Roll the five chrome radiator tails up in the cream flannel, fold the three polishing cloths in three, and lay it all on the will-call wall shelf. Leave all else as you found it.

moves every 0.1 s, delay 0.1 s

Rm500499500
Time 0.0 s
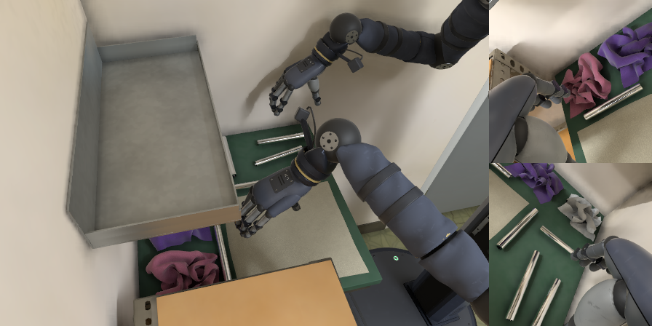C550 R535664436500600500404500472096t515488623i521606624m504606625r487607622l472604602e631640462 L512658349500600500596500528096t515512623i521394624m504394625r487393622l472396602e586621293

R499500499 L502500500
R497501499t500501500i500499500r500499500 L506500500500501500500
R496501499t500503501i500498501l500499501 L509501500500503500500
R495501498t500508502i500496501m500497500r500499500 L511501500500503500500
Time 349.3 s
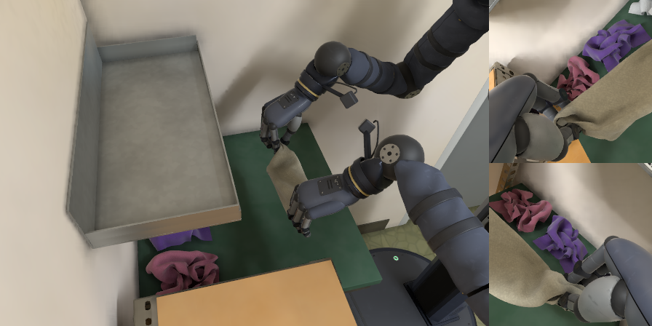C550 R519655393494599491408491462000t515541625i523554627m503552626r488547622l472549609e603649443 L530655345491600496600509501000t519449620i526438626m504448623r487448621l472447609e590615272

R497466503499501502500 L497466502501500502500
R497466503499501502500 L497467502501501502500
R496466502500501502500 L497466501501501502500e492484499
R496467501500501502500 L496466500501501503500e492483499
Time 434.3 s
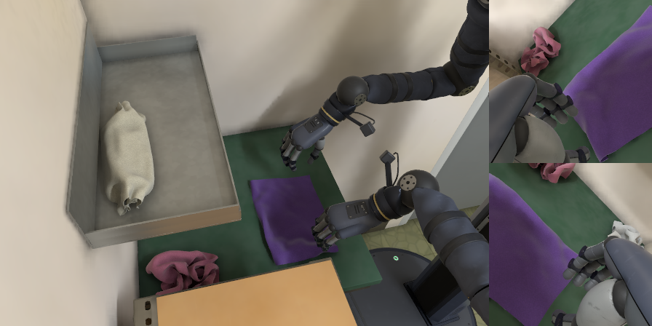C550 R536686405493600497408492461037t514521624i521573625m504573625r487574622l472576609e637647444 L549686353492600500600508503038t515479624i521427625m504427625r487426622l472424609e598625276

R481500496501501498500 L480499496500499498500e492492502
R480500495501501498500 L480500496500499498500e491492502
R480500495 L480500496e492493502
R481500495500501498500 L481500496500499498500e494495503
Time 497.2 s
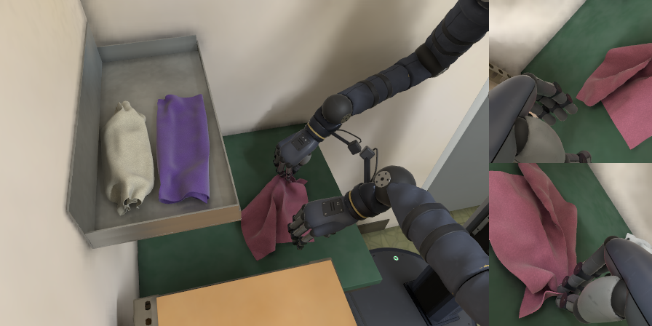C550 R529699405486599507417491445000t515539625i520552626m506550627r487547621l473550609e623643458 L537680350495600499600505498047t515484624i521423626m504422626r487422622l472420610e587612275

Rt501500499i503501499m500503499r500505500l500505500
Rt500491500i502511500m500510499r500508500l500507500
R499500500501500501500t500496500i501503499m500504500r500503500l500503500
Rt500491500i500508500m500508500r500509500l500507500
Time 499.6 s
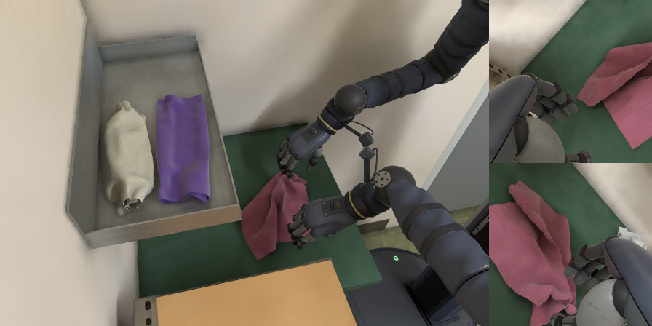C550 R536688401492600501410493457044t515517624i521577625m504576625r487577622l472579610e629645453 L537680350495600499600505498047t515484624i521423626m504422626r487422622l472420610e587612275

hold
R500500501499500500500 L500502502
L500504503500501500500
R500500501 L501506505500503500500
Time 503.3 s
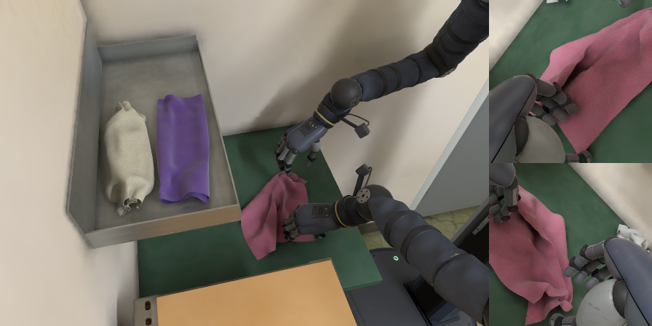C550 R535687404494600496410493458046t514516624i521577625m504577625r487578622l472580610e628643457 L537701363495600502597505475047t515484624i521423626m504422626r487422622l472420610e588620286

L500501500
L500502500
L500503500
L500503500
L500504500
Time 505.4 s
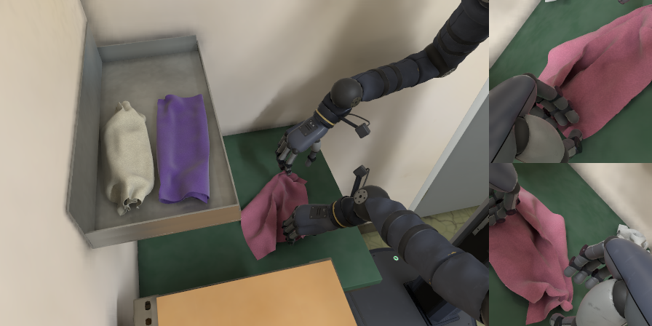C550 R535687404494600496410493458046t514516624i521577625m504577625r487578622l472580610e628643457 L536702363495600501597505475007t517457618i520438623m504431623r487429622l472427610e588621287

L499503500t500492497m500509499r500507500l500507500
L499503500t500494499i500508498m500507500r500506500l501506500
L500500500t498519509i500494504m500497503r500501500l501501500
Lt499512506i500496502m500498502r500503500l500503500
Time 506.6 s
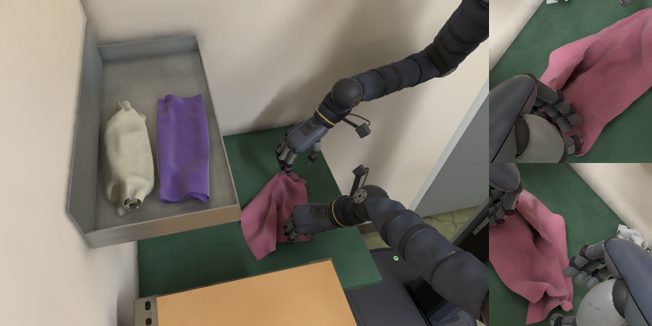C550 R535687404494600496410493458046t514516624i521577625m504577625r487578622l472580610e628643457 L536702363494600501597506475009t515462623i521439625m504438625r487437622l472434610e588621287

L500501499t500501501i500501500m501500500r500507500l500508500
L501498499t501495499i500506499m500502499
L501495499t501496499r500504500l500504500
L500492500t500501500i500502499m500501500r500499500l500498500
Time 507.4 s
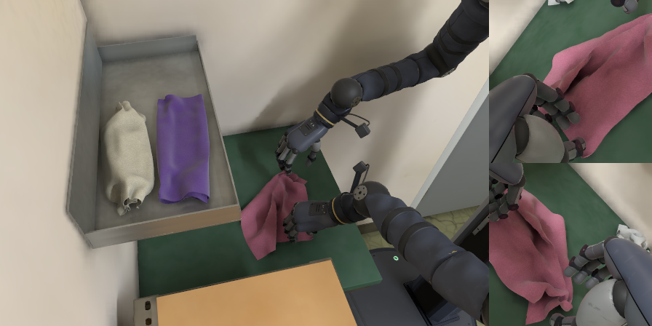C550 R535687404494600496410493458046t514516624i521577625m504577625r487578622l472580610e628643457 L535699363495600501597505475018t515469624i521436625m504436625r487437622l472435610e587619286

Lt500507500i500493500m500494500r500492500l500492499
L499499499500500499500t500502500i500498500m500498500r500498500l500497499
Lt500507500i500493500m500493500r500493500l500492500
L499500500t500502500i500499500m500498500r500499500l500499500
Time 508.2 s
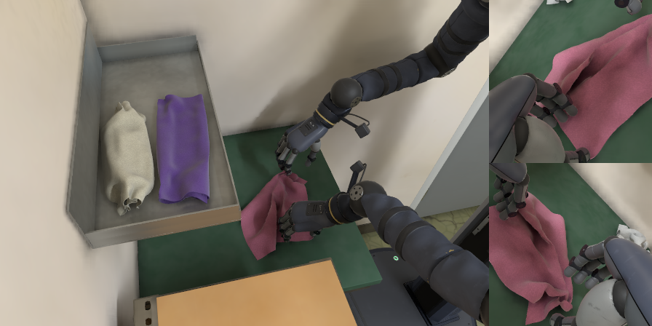C550 R535687404494600496410493458046t514516624i521577625m504577625r487578622l472580610e628643457 L534699363497600501597503474040t515480624i521426625m504425625r487425622l472423609e586618287

hold
hold
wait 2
L500502500
L499503501499499500500
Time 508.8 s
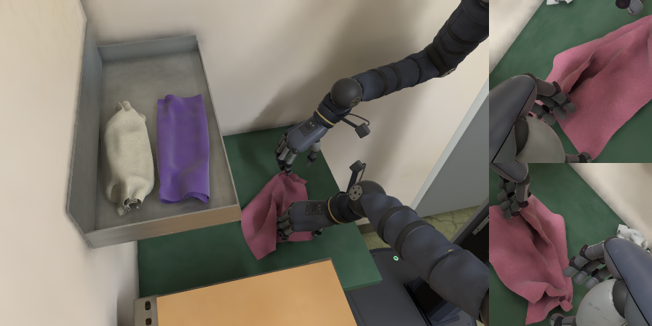C550 R535687404494600496410493458046t514516624i521577625m504577625r487578622l472580610e628643457 L534698363497600501597503474050t515485624i521421625m504420625r487420622l472418609e586618287

L499503501
L498503501
L498504500
L499503500
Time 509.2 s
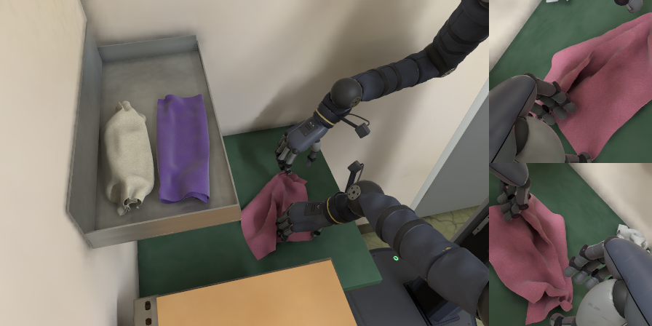C550 R535687404494600496410493458046t514516624i521577625m504577625r487578622l472580610e628643457 L534700363497600500597502475050t515485624i521421625m504420625r487420622l472418609e586619288

hold
hold
hold
L500502500
L500503500
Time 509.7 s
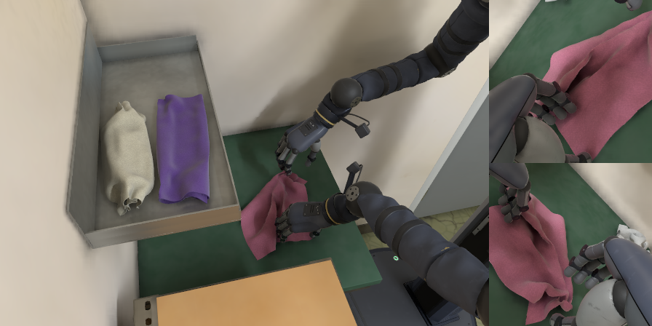C550 R535687404494600496410493458046t514516624i521577625m504577625r487578622l472580610e628643457 L533701363497600500597503475050t515485624i521421625m504420625r487420622l472418609e586619289

L500503500
L500503500
L500504500
hold
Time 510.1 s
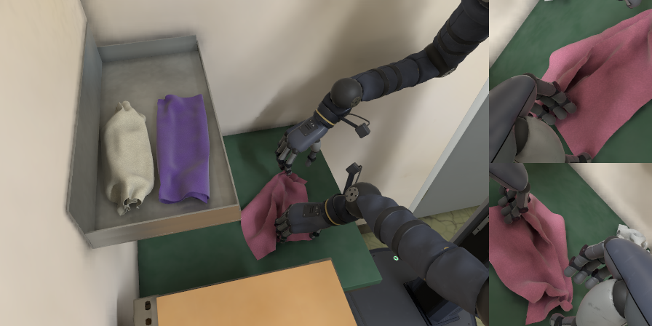C550 R535687404494600496410493458046t514516624i521577625m504577625r487578622l472580610e628643457 L533702363497600500597503475051t514486624i521421625m504420625r487420622l472418609e587620289

L500503499t501500501
hold
Lt502500501
hold
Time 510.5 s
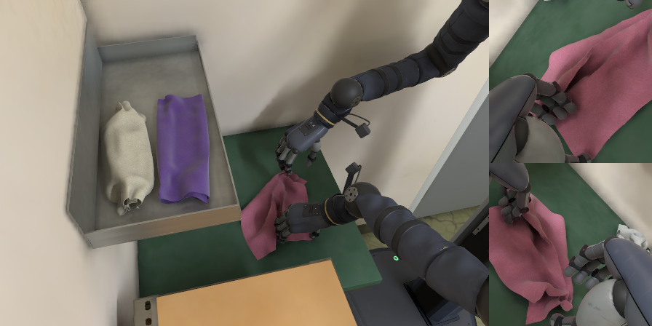C550 R535687404494600496410493458046t514516624i521577625m504577625r487578622l472580610e628643457 L533701363498600500597502475051t514486625i521421625m504420625r487420622l472418609e586620289

hold
L501503499t501496500i500502500m500501500r501506500l500506500
L502503499t501489498i500506499m500503499
L503503499t502478496i500511499m500506499
L503503499t503467491i500517497m500509498r500503500l500502500
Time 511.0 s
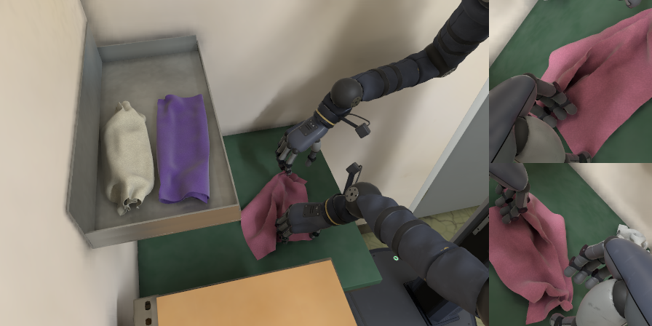C550 R535687404494600496410493458046t514516624i521577625m504577625r487578622l472580610e628643457 L534702363498600500597502475045t514483624i521425625m504422625r488426622l472424609e587620289

L502502499501500501500t503467489i500516496m500510498r500504500l500503500
L503502499t501483494i500512497m500509499r500507500l500507500
L503502499500500501500t500499501i500505500m500507500r500508500l500508500
L504503499t499506504i500502501m500504501r500507500l500507500
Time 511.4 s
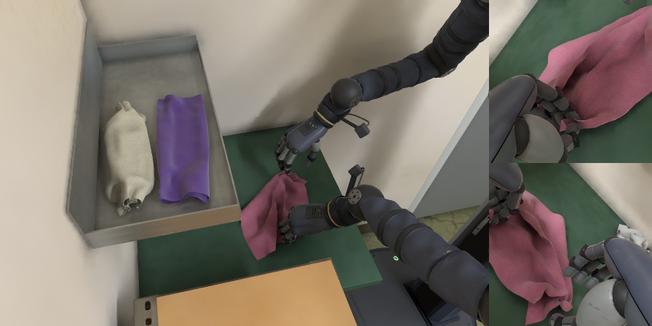C550 R535687404494600496410493458046t514516624i521577625m504577625r487578622l472580610e628643457 L534702363497600501597503475002t517453617i521439623m504432623r488431622l472429609e588621288

L505503499t499507504r500505499l500505500
L505504499t499507504m500503501r500504499l500505500
L504504499t499516505i500494502m500499502r500496500l501496500
L504504499500500499500i500493502
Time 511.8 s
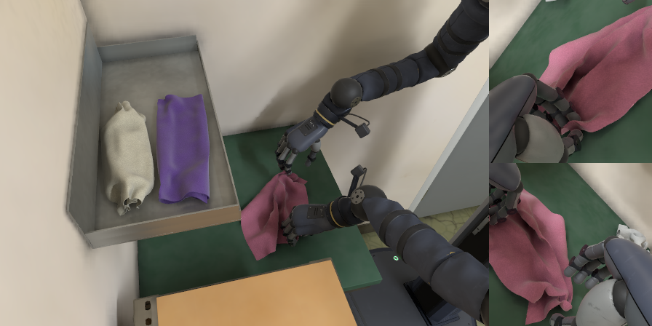C550 R535687404494600496410493458046t514516624i521577625m504577625r487578622l472580610e628643457 L535702363495600501597505475010t516461621i521439624m504433624r488438621l472436609e588621287

L500500500500500500500t499512502i500492502m500499501
L499501500t499511502i500494501l500498500
Lt499510501i500498500
Lt500509502i500501500
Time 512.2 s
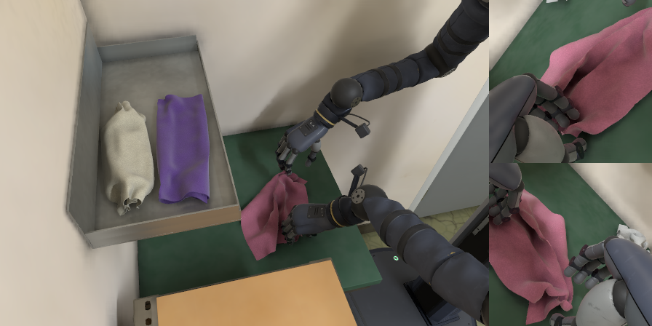C550 R535687404494600496410493458046t514516624i521577625m504577625r487578622l472580610e628643457 L535702363495600501597505475024t515470624i521430626m504432626r488433622l473430609e588621287

hold
Lt500504501i500502500m500501500r500504500l500504500
Lt500497499i500505499m500503499r500506500l500507500
Lt501489498i500508498m500505499r500506500
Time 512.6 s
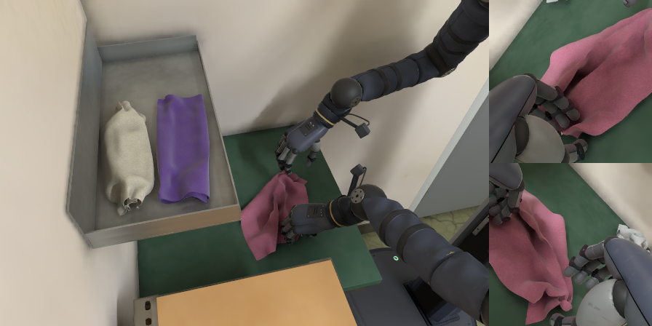C550 R535687404494600496410493458046t514516624i521577625m504577625r487578622l472580610e628643457 L535702363495600501597505475024t515471624i521432626m504433626r488435622l473432609e588621287

Lt502480493i499512496m500507497
Lt503472489i499514495m500508497l500502500
Lt502481492m500507498r500502500l500502500
L500501500t501493498i500505499m500502500
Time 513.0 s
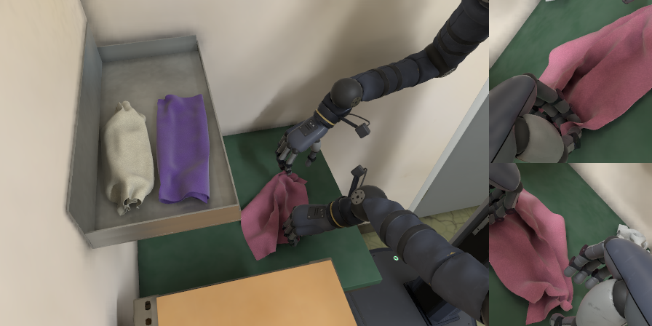C550 R535687404494600496410493458046t514516624i521577625m504577625r487578622l472580610e628643457 L535702363496600501597504475000t516456620i520442623m504441623r488439622l473438609e588621287

L500502500t500498500i500504500m500501501r500503500l500502500
L500503500t500499501i500503500l500502500
Lt499501501i500502500r500503500l500503500
Lt500499500i500503499m500501500l500503500
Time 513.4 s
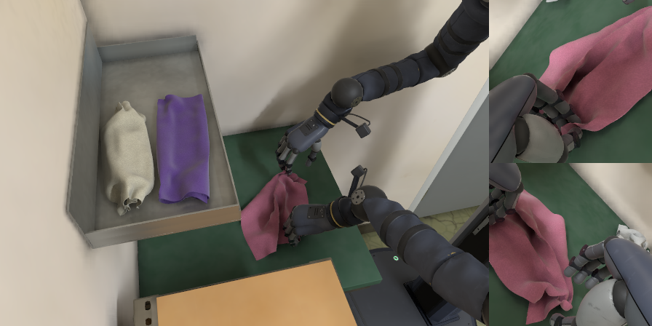C550 R535687403494600496410493458046t514516624i521577625m504577625r487578622l472580610e628643457 L535702363495600501597505475000t516457621i520442624m504442624r488442622l472440609e588621288

Li500503500r500502500
Lt501494498i500504499m500502500
Lt502485494i500509497m500504499
L501503500t503478489i500513495m501506498
Lt503476487i500514494m501507497r500501500l500501500
Li499515494
Lt503476487i499515494m500507497r500501500
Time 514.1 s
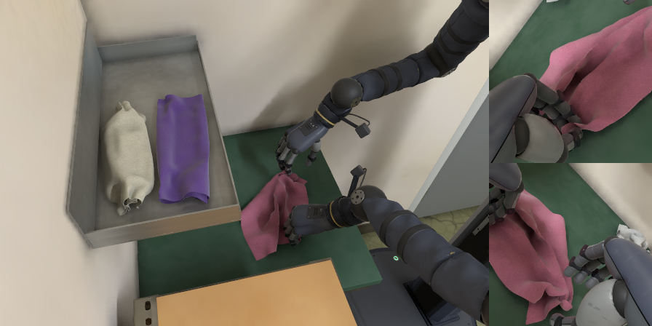C550 R535687403494600496410493458046t514516624i521577625m504577625r487578622l472580610e628643457 L535702363495600501597505475000t517457621i521443624m505444624r488445622l472443609e588621288

L501502500r500501500l500501500
Lt503476487i500516494m500507497
Lt503475487r500501500l500501500
hold
L501503500i499517493m500507497r500501500l500501500
hold
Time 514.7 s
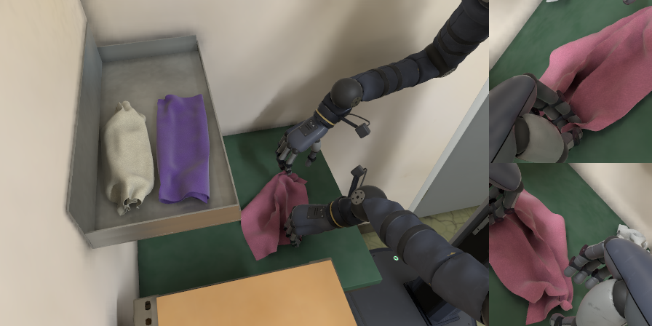C550 R535687403494600496410493458046t514516624i521577625m504577625r487578622l472580610e628643457 L535702363495600501597505475000t516457621i520443624m504444624r488447622l472445609e588621287

hold
Lm501507497
hold
L500500499500500500500
L500499499500499500500
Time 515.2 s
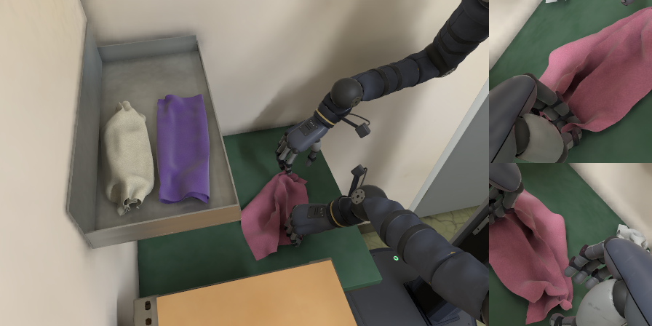C550 R535687404494600496410493458046t514516624i521577625m504577625r487578622l472580610e628643457 L535702363495600501597505475000t515457621i519443624m504445624r488447622l472445609e588621288

L501497498
L502492498500498499500l500501500
L502488497r500501500
L503486497500498500500t504475487
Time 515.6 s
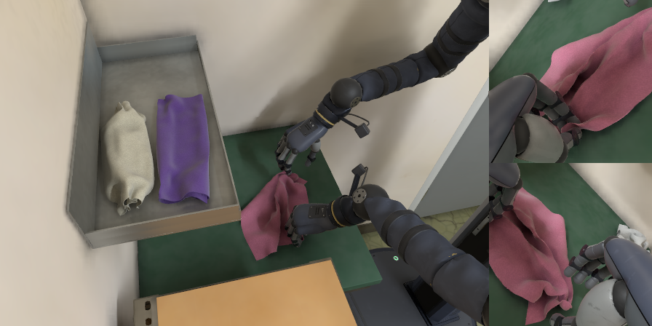C550 R535687404494600496410493458046t514516624i521577625m504577625r487578622l472580610e628643457 L535700362495600501597505477000t515456621i519443624m504445624r488447622l472445609e588621286

L504486497500497500500
L505487496500496500500
L506488493500495500500
L508489491500495500500e501496491
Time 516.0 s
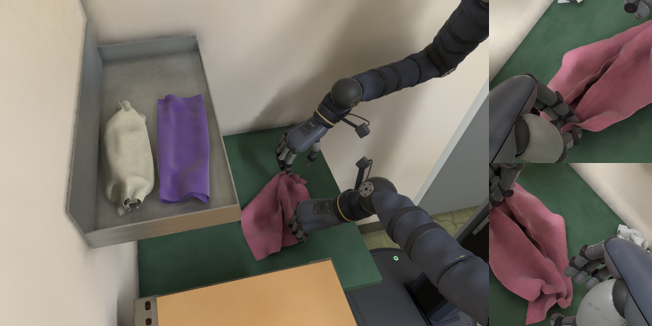C550 R535687404494600496410493458046t514516624i521577625m504577625r487578622l472580610e628643457 L537694361495600501598505481000t515456622i519442624m504445624r488448622l472446609e589620283

L509490490500495500500
L509491490499494500500
L509491491500494500500
L509491490500495500500
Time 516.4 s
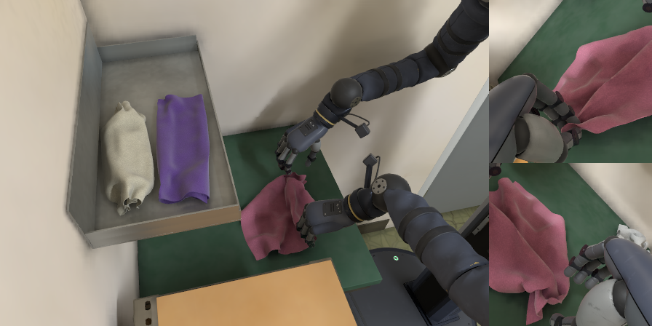C550 R535687404494600496410493458046t514516624i521577625m504577625r487578622l472580610e628643457 L541690357495600500599505489000t515456622i519442624m504445624r488448622l472446609e590619279

L508491490500495500500
L507492492500495500500
L507494493500496500500
L505495495500497499500
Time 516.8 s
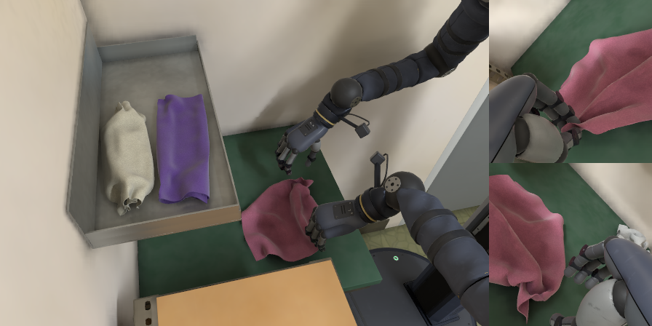C550 R535687404494600496410493458046t514516624i521577625m504577625r487578622l472580610e628643457 L544686352495600500600505497000t515456622i519442624m504445624r488448622l472446609e592619275

L503497497499498499500
L502499498499499500500
L501500500
L500500500
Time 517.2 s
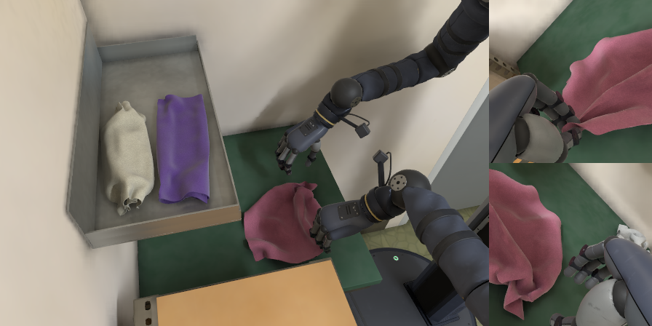C550 R535687404494600496410493458046t514516624i521577625m504577625r487578622l472580610e628643457 L546684351495600499600505500000t515456621i519442624m504445624r488448622l472446609e593619274

hold
hold
hold
R499500498t501502500i500499500m500499500r500499500l500498500
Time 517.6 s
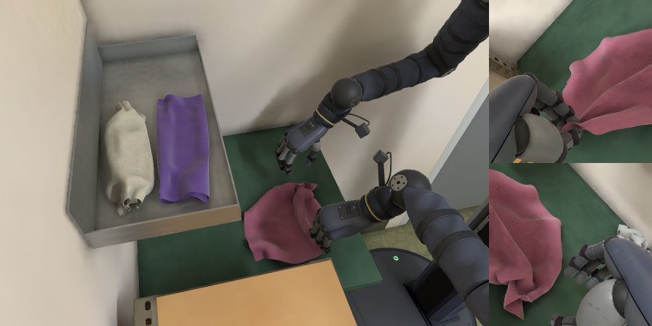C550 R535687404494600496410493458046t514516624i521577625m504577625r487578622l472580610e628643457 L546684351495600499600505500000t515456621i519442624m504445624r488448622l472446609e593619274

R499500496501501499500t501508499i500496499m500498499r500495500l500494500
R498501494502502497500t500505500i500495500m500495500l500496500
R497501492502502497500t500504500i500496500m500495500r500495500l500496500
R496501490502503497500t500502501i500497501r500495500l500496500
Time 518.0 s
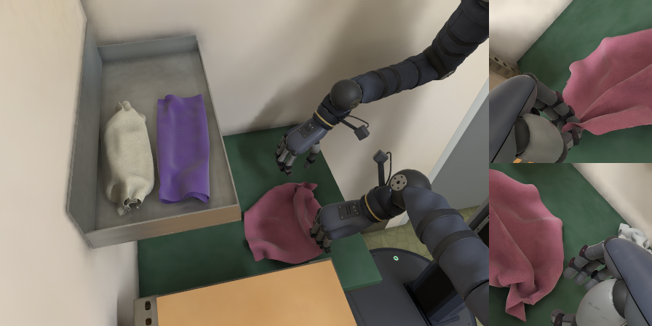C550 R535688402496600497409495459038t515522624i521574625m504575625r487574622l472576610e626644455 L546684351495600499600505500000t515456621i519442624m504445624r488448622l472446609e593619274

R496502489502503496500t500507500i500492500m500492500r500495500l500492500
R497503489502503496500t500506500m500495500r500495500l500495500
R497504490502503496500i500494500m500495500r500495500l501495500
R497507491502502497500t500504500i500495500m500495500r500495500l501494500
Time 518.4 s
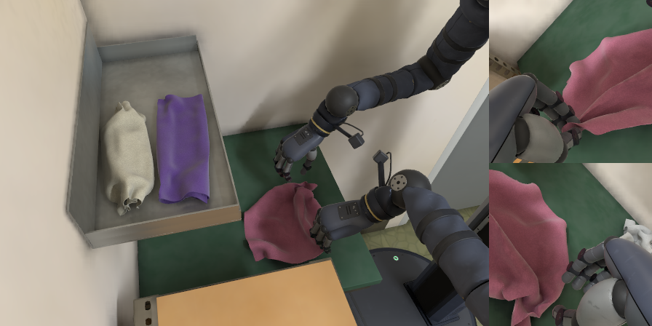C550 R533689397503600500407503464024t515527624i521566625m504567625r487567622l472569610e621648447 L546684351495600499600505500000t515456621i519442624m504445624r488448622l472446609e593619274

R498509493502501498500i500495500m500495500r500495500
R499511495501502498500t500504500i500495500m500495500r500495500l500495500
R499511495501502498500t500504500i500496500m500495500r500495500l500496500
R499511496501501498500t500504500i500497500
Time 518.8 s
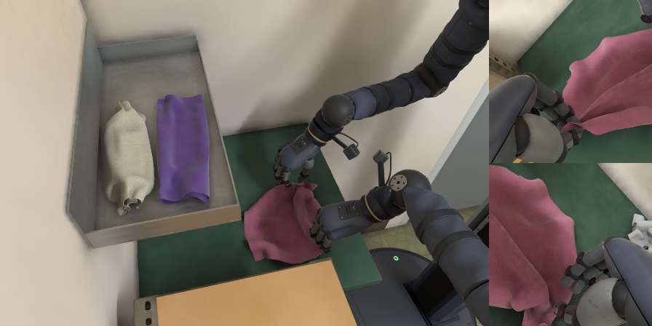C550 R532693394506600502406507466016t515531624i521561625m504562625r487562622l473563610e620649444 L546684351495600499600505500000t515456621i519442624m504445624r488448622l472446609e593619274

R499511498i500499500m500499500
R499511499t500506498i500495499m500498499
R499510499t500502500i500499500m500499500
R500507499t500503499i500498499r500494500l500495500
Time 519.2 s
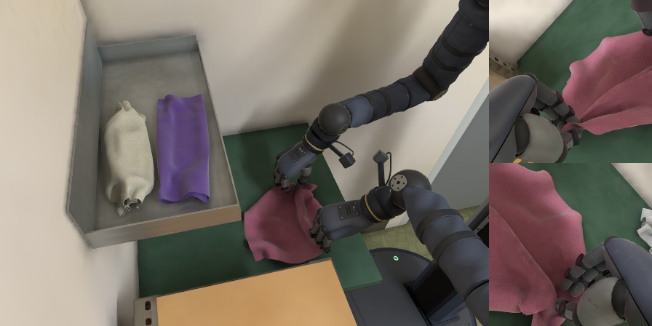C550 R532698393508600503406509467008t515535624i521558625m504559625r487558622l473560610e619650442 L546684351495600499600505500000t515456621i519442624m504445624r488448622l472446609e593619274

R500505500t500505499i500497499m500498500l500494500
Rt501508498i500496499m500497499
Rt500505498m500498499
Rt500501500i500499500r500499500l500498500
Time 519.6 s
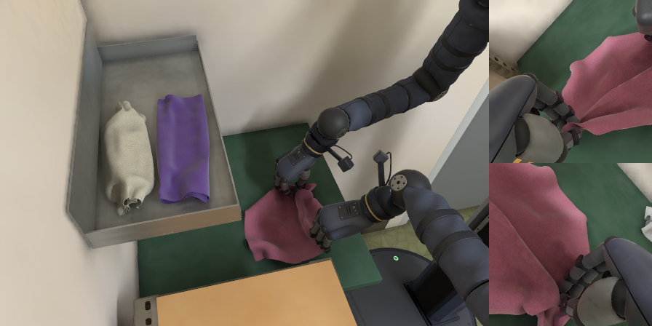C550 R532700393508600503406509467000t516541623i521554624m504556625r487553622l473555610e619650441 L546684351495600499600505500000t515456621i519442624m504445624r488448622l472446609e593619274

Rt500499500r500498500
Rt500498501i500501500
Rt500498501m500500501
Rt500497501m500501501
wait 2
Ri500501501
hold
Rt500499500
R500501500
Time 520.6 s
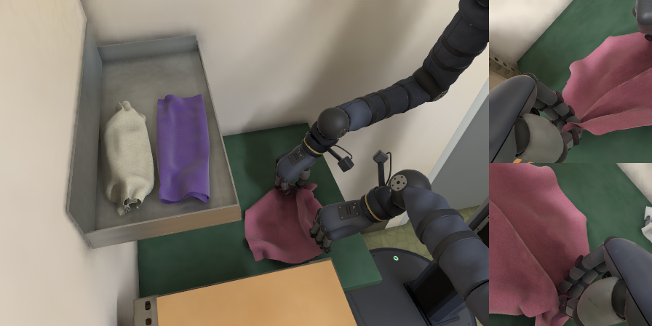C550 R532700393508600503406509467003t515538624i521556625m504556625r487551622l473553610e619650441 L546684351495600499600505500000t515456621i519442624m504445624r488448622l472446609e593619274

hold
hold
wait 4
R498500500
R495500501
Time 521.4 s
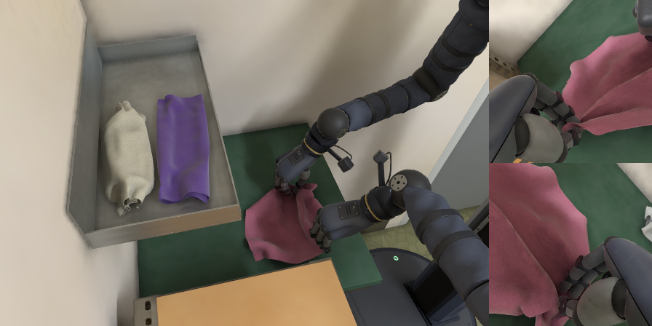C550 R531700393508600503406509467004t515537624i521556625m504556625r487550622l473553610e619650441 L546684351495600499600505500000t515456621i519442624m504445624r488448622l472446609e593619274

R493500502
R492501503
R490501503t500499501i500502500m500502500r500508500l500505500
R490500502
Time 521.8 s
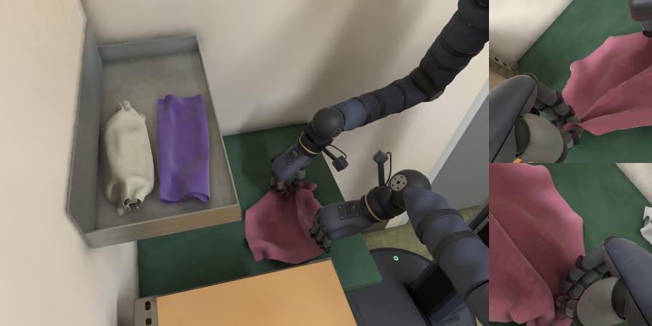C550 R528700394508600503406509467004t515537624i521556625m504556625r487551622l473553610e617650441 L546684351495600499600505500000t515456621i519442624m504445624r488448622l472446609e593619274

R503500499l500505500
Rl500504500
hold
hold
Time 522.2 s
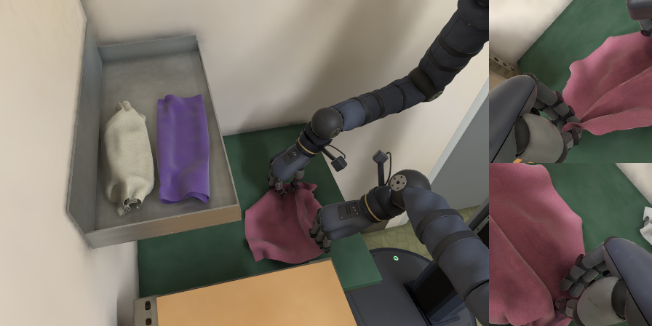C550 R528700394508600503406509467007t515536625i521557625m504558625r487558622l473559610e616650441 L546684351495600499600505500000t515456621i519442624m504445624r488448622l472446609e593619274

hold
hold
hold
hold
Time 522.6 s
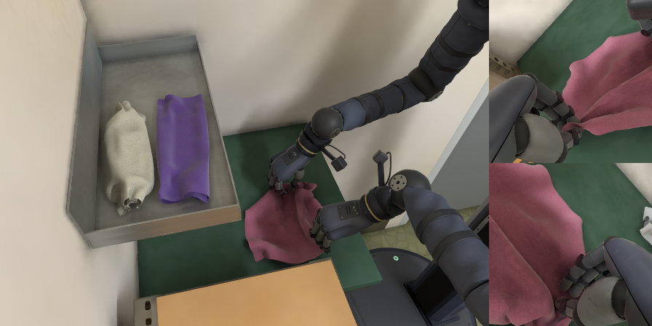C550 R528701394508600503406509467007t515536625i521558625m504558625r487558622l472560610e616650441 L546684351495600499600505500000t515456621i519442624m504445624r488448622l472446609e593619274

hold
hold
R500501501
R500502501
hold
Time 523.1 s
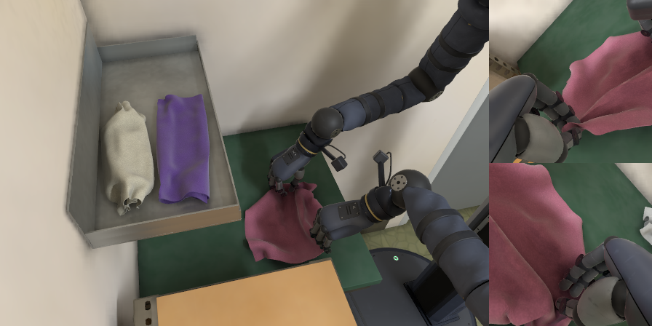C550 R528701394508600503406509467007t515536625i521558625m504558625r487558622l472560610e616650441 L546684351495600499600505500000t515456621i519442624m504445624r488448622l472446609e593619274

R500501500
R500501499
R500501499
R500502500
